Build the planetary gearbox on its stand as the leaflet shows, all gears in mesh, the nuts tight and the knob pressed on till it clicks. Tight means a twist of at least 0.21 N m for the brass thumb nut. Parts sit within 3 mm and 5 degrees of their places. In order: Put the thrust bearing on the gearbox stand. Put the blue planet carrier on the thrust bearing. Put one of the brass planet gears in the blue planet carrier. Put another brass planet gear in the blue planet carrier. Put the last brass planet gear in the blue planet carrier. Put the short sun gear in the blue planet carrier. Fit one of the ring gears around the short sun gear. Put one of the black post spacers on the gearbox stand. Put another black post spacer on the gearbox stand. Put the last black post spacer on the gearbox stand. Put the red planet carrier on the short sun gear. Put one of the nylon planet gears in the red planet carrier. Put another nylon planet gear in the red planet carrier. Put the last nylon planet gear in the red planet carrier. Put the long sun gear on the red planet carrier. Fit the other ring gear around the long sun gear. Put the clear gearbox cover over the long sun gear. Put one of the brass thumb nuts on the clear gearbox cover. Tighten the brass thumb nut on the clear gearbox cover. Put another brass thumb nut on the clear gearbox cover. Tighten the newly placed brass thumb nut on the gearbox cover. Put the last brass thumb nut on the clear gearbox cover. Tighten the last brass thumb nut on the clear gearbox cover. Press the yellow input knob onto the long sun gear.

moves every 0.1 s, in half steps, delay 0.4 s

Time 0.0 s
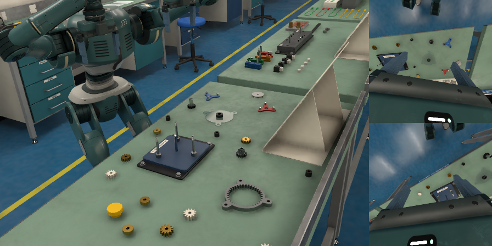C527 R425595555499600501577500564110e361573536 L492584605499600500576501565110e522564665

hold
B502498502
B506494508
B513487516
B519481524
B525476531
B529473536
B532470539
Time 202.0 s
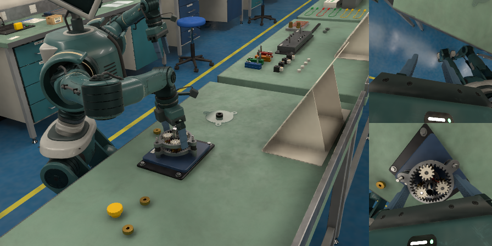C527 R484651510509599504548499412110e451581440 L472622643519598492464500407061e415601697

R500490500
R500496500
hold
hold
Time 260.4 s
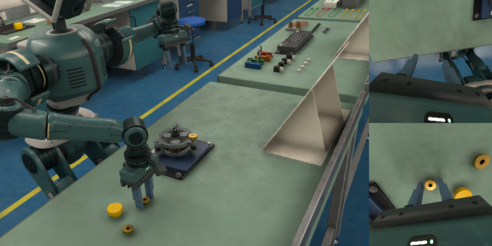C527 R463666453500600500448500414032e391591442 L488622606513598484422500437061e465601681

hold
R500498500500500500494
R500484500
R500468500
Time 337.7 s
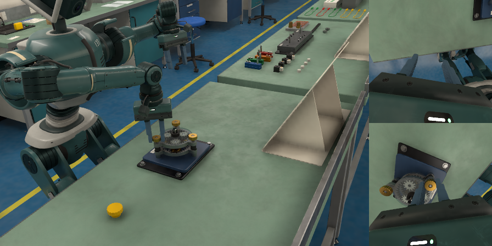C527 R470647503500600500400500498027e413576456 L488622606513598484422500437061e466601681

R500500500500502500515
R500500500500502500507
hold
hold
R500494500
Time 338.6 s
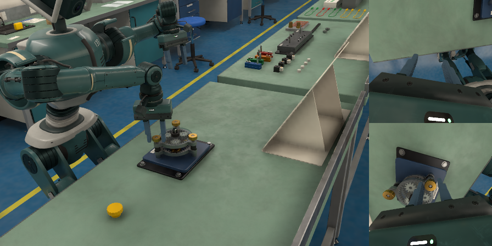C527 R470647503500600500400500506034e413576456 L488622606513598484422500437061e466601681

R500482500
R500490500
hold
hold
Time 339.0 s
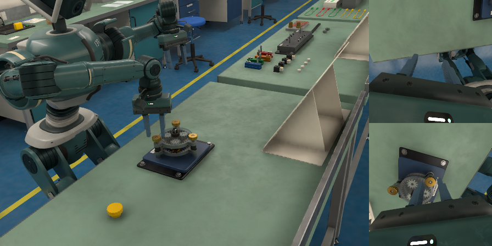C527 R470641503500600500400500506034e412574456 L488622606513598484422500437061e466601681

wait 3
R496486491500498500532
R489472473
R474474444
R464486415
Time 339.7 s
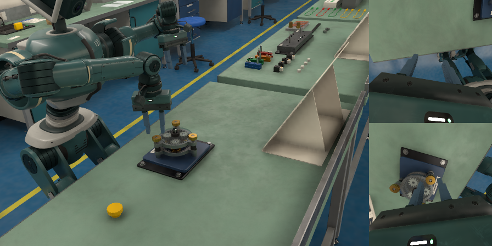C527 R470639503500600500400500506034e412573456 L488622606513598484422500437061e466601681

R458496400500498500500
R455500395
R453500395500498500500
R455500395e421512474
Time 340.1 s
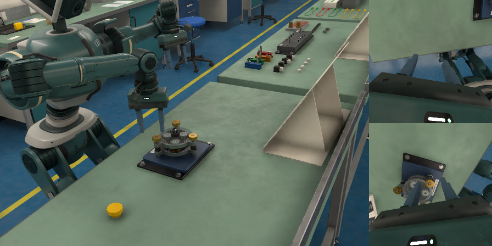C527 R467635496500600500400500505054e406572453 L488622606513598484422500437061e465601681

R456500393
R457502398500498502500
R462512413
R471522431498498500500
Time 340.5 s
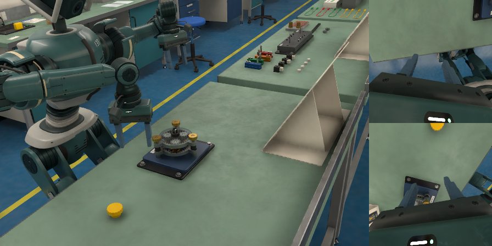C527 R457634473501600500400501503066e388576444 L488622606513598484422500438061e465601681

R481532451
R487542471
R493550484
R497552493
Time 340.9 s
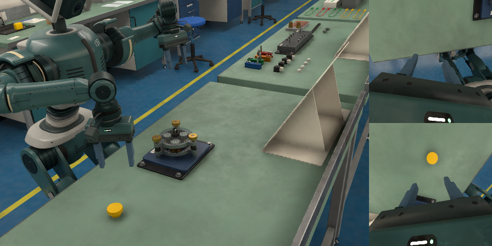C527 R448635451500600501400500502066e373580440 L488622606513598484422500437061e465601681

R500552498
R500550500e506508499
R500538500
R502524500
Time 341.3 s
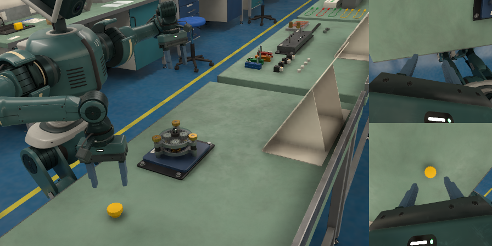C527 R444645444500600500400500502066e369584439 L488622606513598484422500437061e465601681

R500512500
hold
hold
hold
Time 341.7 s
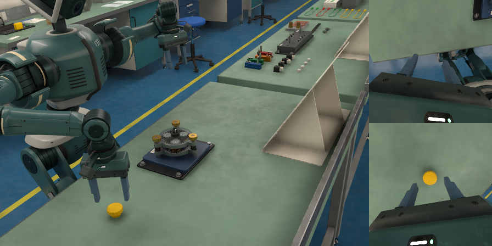C527 R444655443500600500400500502066e370586439 L488622606513598484422500438061e466601681

hold
R502510500500500500485
R502522500
R500526500500500502500
R500524500
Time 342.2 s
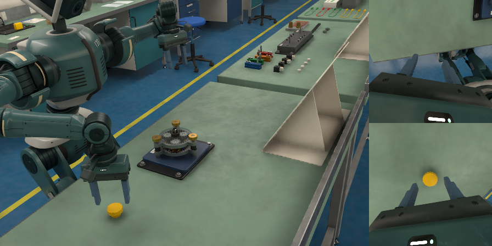C527 R444656443500600500400500502066e370587439 L488622606513598484422500437061e466601681

R500520500
R500516500
R500508500
R500502500
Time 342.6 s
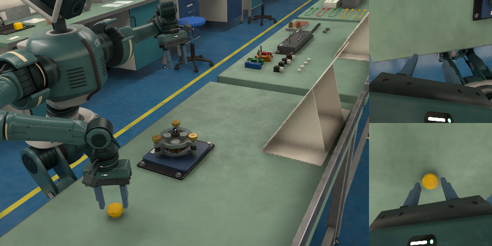C527 R444661443500600500400500502051e371588439 L488622606513598484422500437061e466601681

R500500500500500500479
hold
hold
hold
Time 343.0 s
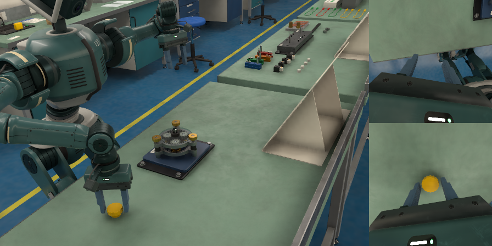C527 R444664443500600500400500502051e372589438 L488622606513598484422500437061e466601681

R500498500
R500484500
R500468500
R498458500
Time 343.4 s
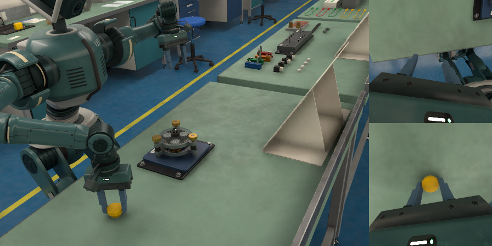C527 R444664443500600500400500502040e372589438 L488622606513598484422500437061e466601681

R498456500
R500466500
R500480500
R502490500
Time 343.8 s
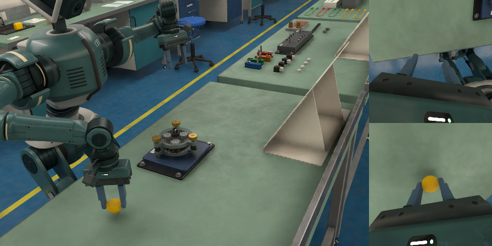C527 R444659443500600500400500502040e371588439 L488622606513598484422500437061e466601681

hold
hold
hold
R500482500
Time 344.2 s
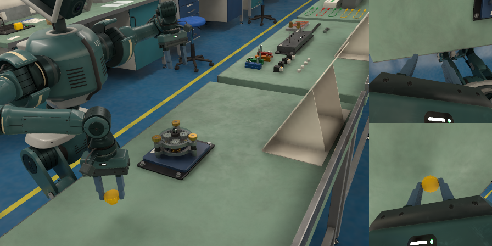C527 R444652443500600500400500502040e370586439 L488622606513598484422500437061e466601681

R500460500
R504436509500498498500
R514424523e509468506
R529438550500496500500e533464509
R545462574500494502500
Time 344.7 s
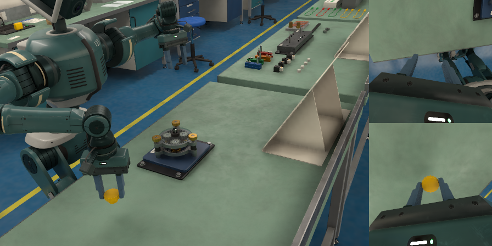C527 R444651443500600500400500502040e370586439 L488622606513598484422500437061e466601681

R552482588500492500500
R553494594502492500500
R553500592502492500500
R555502592500492500500e578482530
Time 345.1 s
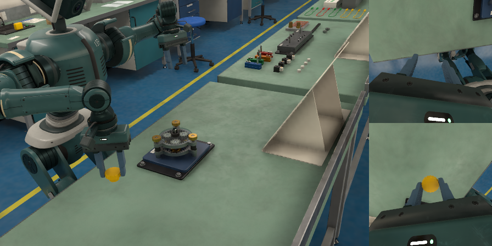C527 R448637449501600500400501500040e373580440 L488622606513598484422500437061e465601681

R555500592500492498500
R555498592500492498500
R553500592502492500500
R553500592500492500500
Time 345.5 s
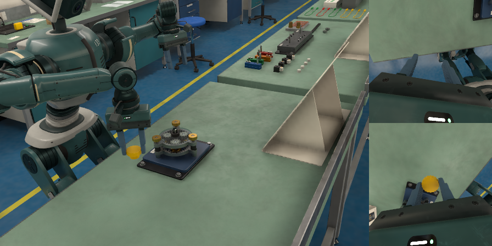C527 R460634469500600500400500494040e389576444 L488622606513598484422500437061e465601681

R549500583500492498500
R543500572500494498500
R534502558500496500500
R526504544500496500500
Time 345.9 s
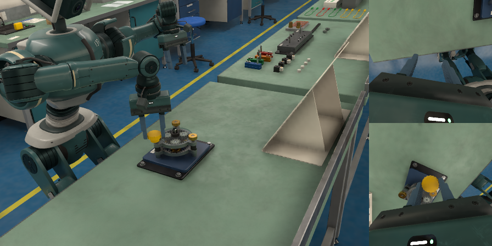C527 R472634490500600500401500488040e407573453 L488622606513598484422500437061e466601681

R517506528
R509508514500498498500
R505506507
hold
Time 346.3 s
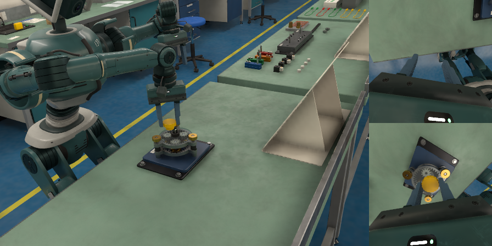C527 R482634506500600500401500483040e420573464 L488622606513598484422500437061e466601681

hold
hold
hold
R500504500
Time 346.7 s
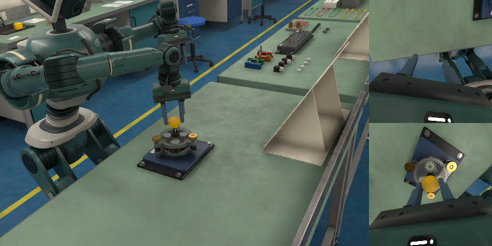C527 R484636510500600500402500481040e423574467 L488622606513598484422500438061e465601681

R500510500500500502500
R498512500
R500510500
R500510500
R500510502
hold
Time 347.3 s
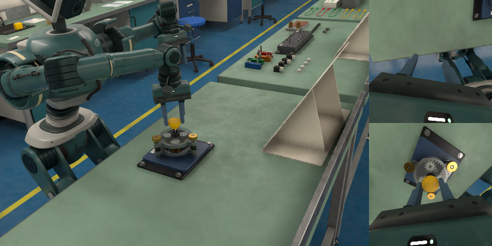C527 R484637510500600500402500481040e424574467 L488622606513598484422500437061e465601681

R500502500
hold
hold
R500506500
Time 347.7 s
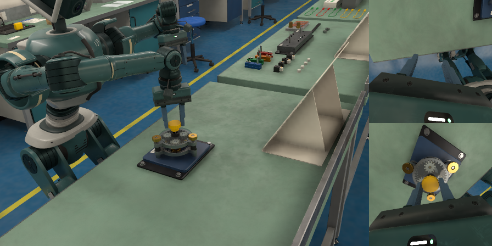C527 R484639511500600500402500481040e424575467 L488622606513598484422500437061e465601681

R500512500
R500514500
R500512500
hold
hold
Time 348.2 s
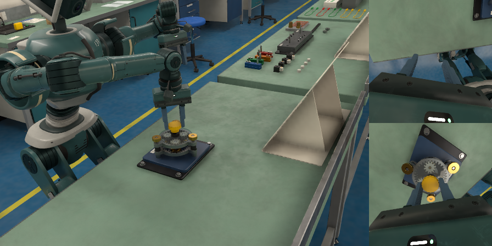C527 R484640511500600500402500481040e424576467 L488622606513598484422500437061e465601681

hold
R500506500
R500502500
R500500500
R500496500
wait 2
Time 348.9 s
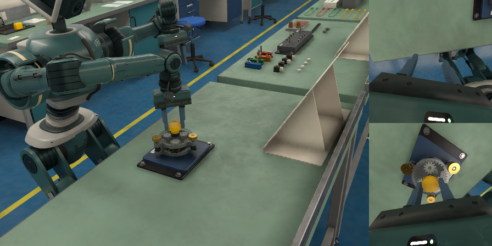C527 R484641511500600500402500481040e424576467 L488622606513598484422500437061e465601681

hold
R500500500
R500504500500500500515
R500506500500500500507
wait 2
R500498500
R500488500
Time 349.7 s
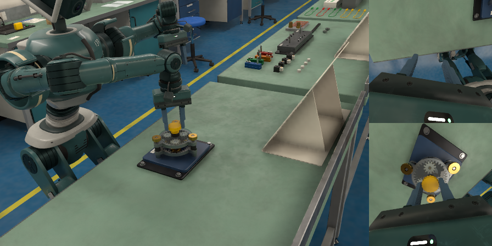C527 R484641511500600500402500481042e424576467 L488622606513598484422500437061e465601681

R500476500e495482503
R500472500
R500472500
R500478500
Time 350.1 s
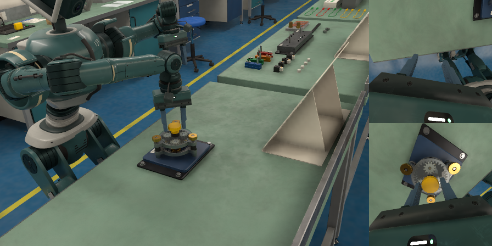C527 R484641511500600500402500481047e424577467 L488622606513598484422500438061e465601681

R500488500
R500494500
hold
hold
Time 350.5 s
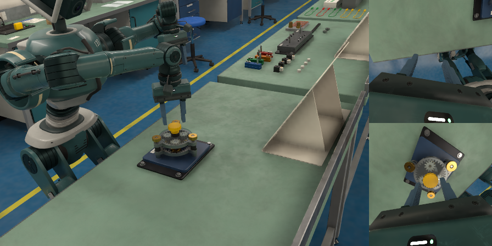C527 R484635511500600500402500481047e423573467 L488622606513598484422500437061e466601681

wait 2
R483494491500500500533
R463488481
R439478466
R423472456
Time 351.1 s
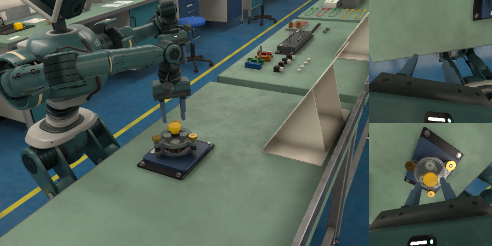C527 R484634511500600500402500481047e423572467 L488622606513598484422500437061e466601681

R412468452
R408468451
R410470452
R416470453
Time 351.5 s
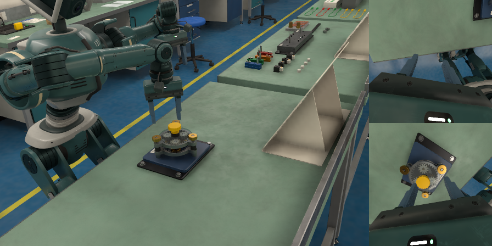C527 R476631506500600500402500481071e416570461 L488622606513598484422500438061e466601681

R428474459
R443480470
R463488481
R480492488
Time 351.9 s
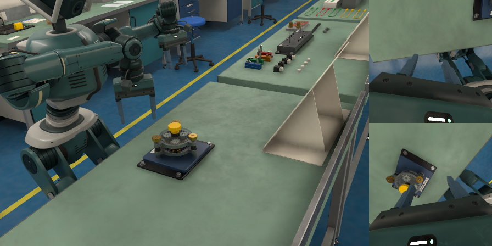C527 R457624496501600500402501481080e397568450 L488622606513598484422500438061e465601681

R489496494
hold
hold
hold
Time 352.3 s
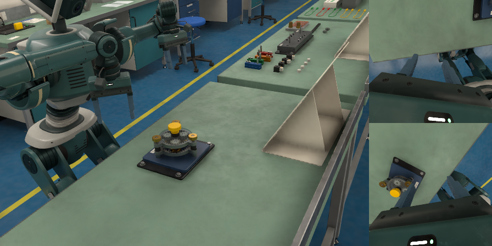C527 R444620489500600500402500481080e383569445 L488622606513598484422500437061e466601681

hold
hold
hold
hold
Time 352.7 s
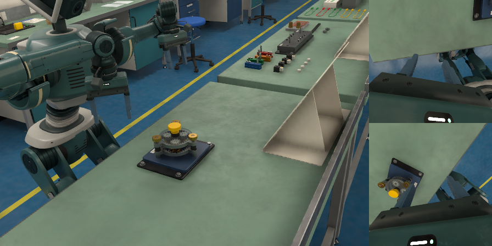C527 R443619488500600500402500481080e382569444 L488622606513598484422500437061e466601681

hold
hold
hold
hold
